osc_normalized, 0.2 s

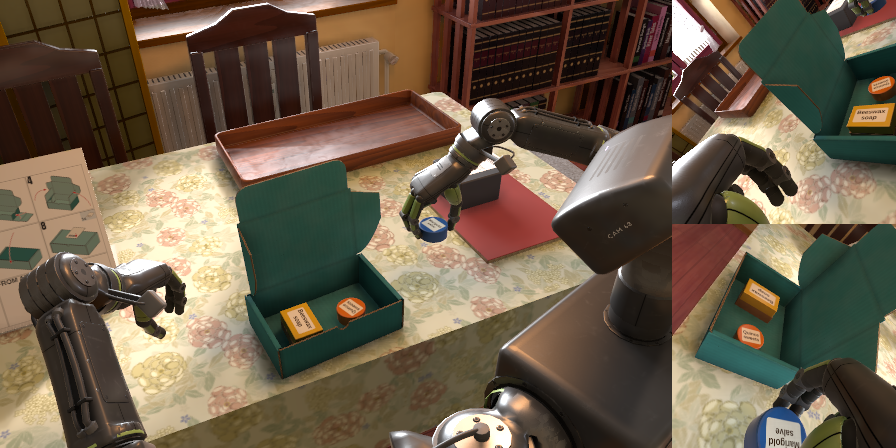R 459 -160 880, 0 -1 -100, 47 88 -1, 47, tips 15 13 124, 24 76 125, 6 76 125, -11 43 56, -22 42 51. L 525 340 927, 9 -15 -99, -54 83 -17, 28, tips 15 -26 124, 24 -69 125, 6 -68 125, -10 -40 66, -21 -39 59. Base. Camera -143 529 1544, 64 -50 -58, -63 -77 -5

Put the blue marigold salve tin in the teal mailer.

[-0.056, 0.292, -0.012, -0.009, 0.001, 0.197, 0.32, 0.000, 0.000, 0.000, 0.000, 0.000, 0.000, 0.000, 0.000, 0.000, 0.000, 0.000, 0.000, 0.000, 0.000, 0.000, 0.000, 0.000, 0.000, 0.000, 0.000, 0.000, 0.41, 0.000, 0.000, 0.000, 0.000, 0.000, 0.000, 0.000, 0.000, 0.000, 0.000, 0.000, 0.000, 0.000, 0.000, 0.000, 0.000, 0.000, 0.000]
